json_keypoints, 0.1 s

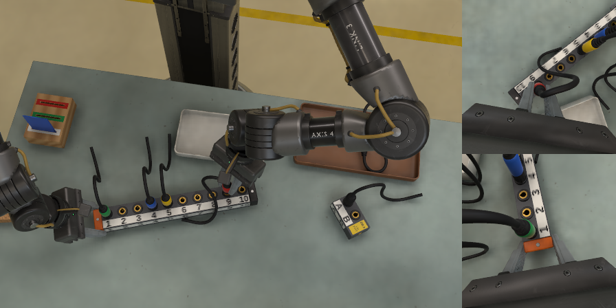R 538 -34 22, -23 44 -87, 89 45 0, 50. L 391 236 82, 32 -13 -94, -41 -91 -1, 20. Base. Camera 763 353 1274, -35 -10 -93, -28 96 0
{"right": {"points": [565.3, -86.9, 125.8, 507.0, -49.2, 21.8, 569.5, -17.9, 21.6]}, "left": {"points": [352.5, 251.8, 194.9, 382.4, 217.2, 82.1, 398.7, 254.0, 82.3]}, "base": [0.0, 0.0, 0.000]}

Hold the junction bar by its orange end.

{"right": {"points": [565.3, -86.8, 125.8, 511.6, -47.1, 21.7, 565.2, -20.3, 21.5]}, "left": {"points": [353.0, 251.8, 190.6, 387.0, 226.6, 77.9, 395.1, 244.8, 78.0]}, "base": [-0.1, 0.0, 0.000]}
